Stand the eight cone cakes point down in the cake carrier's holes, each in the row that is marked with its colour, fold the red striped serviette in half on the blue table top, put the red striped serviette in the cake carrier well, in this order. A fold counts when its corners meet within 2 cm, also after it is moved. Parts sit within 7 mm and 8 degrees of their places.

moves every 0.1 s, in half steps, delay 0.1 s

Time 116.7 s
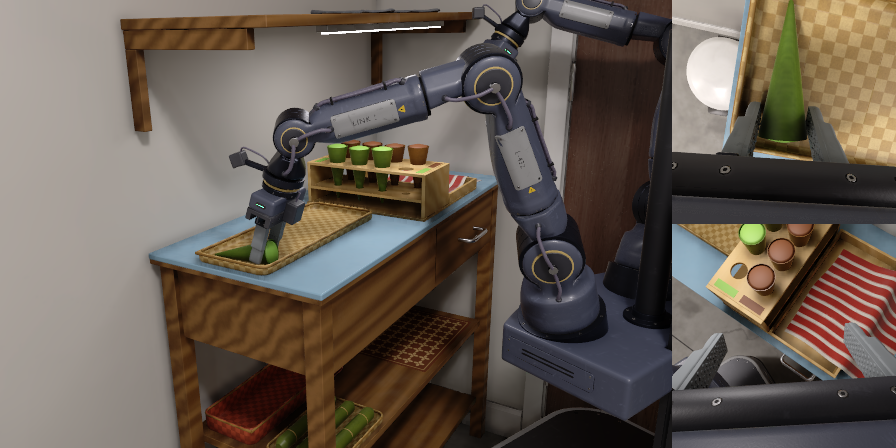C518 R571544614442581493488500599110e677517593 L466600514471595513542500591042e559525505

hold
L502496500500500500509
L502496500500500500497
L502498500500500500496
L502498500500500500509
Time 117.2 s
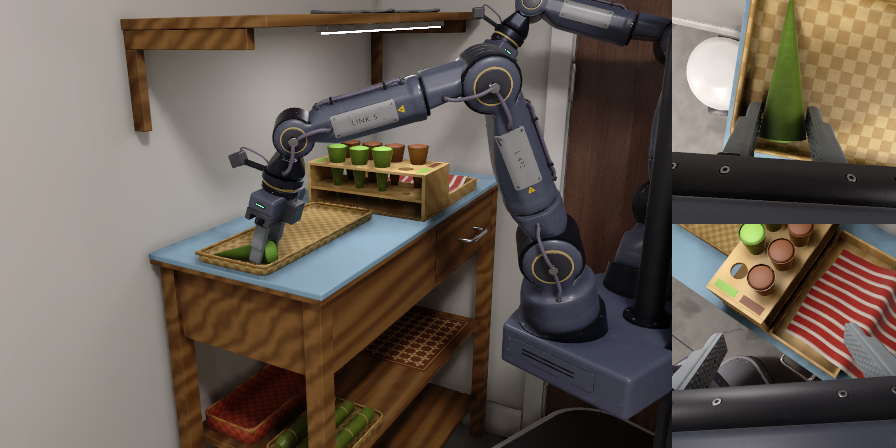C518 R571544614442581493488500599110e677517593 L465600514471595513542500591040e558525506

hold
hold
L504498499500500500497
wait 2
L502498500500500502509
L502498500500500502497
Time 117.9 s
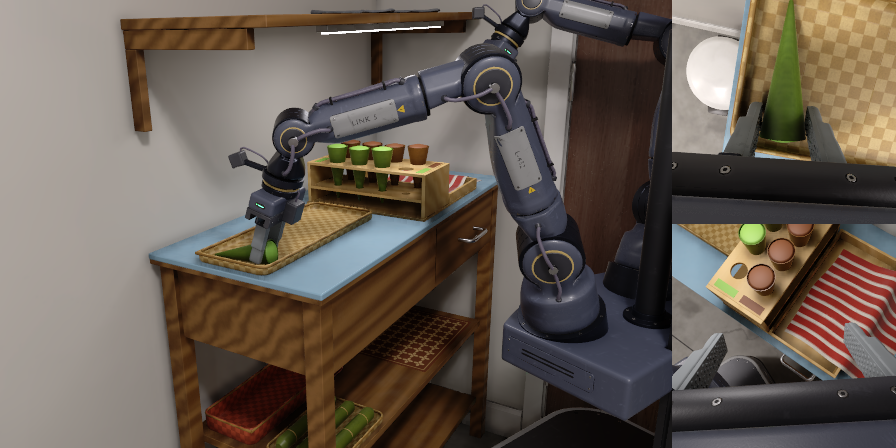C518 R571544614442581493488500599110e677517593 L466600514471595513542500591039e558525506

L502498500500500500500
hold
hold
hold
